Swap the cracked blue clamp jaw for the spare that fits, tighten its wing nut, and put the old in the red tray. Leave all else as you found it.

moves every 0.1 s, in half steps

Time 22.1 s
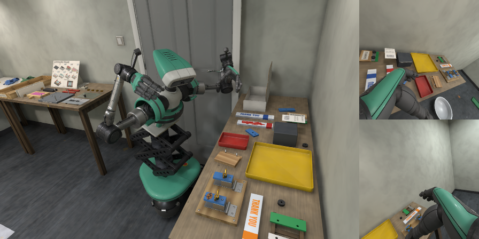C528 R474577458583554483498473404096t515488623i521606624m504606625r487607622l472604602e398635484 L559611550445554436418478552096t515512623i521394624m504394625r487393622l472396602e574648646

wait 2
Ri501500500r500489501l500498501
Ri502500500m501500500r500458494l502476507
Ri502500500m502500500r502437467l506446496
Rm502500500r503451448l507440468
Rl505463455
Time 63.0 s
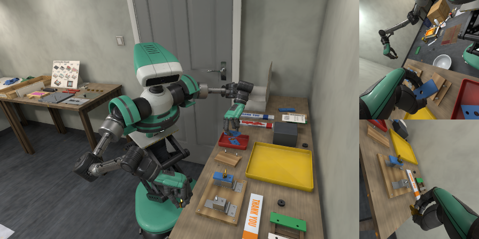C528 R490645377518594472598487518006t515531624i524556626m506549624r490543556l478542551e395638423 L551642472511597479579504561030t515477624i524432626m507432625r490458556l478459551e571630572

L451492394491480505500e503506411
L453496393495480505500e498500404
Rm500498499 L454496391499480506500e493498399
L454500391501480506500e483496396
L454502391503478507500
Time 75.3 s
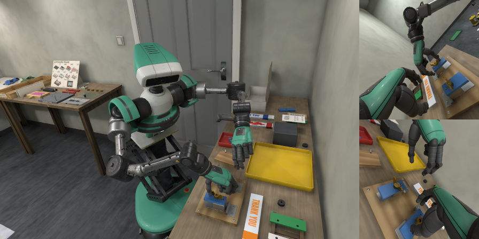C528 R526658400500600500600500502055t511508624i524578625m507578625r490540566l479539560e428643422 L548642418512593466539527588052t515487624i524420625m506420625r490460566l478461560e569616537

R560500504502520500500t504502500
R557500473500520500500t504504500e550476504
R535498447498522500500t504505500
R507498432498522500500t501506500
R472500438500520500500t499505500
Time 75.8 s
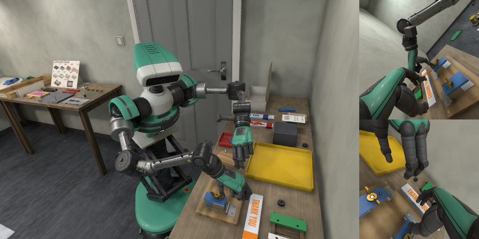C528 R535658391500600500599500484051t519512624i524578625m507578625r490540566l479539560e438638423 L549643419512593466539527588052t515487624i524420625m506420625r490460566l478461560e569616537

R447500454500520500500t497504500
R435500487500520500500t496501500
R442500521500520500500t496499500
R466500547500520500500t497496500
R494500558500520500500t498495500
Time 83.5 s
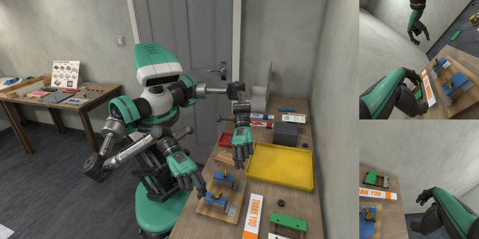C528 R502634379519594472551466421048t515515625i524578625m507578625r490540566l479539560e405638420 L549643418512593466539527588052t515487624i524420625m506420625r490460566l478461560e569616537

hold
hold
hold
hold
hold
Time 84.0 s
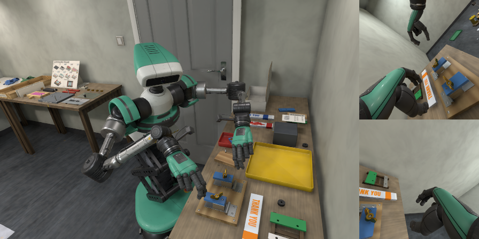C528 R502635379518594472551466421048t515515625i524578625m507578625r490540566l479539560e405638420 L549643418512593466539527588052t515487624i524420625m506420625r490460566l478461560e569616537

done
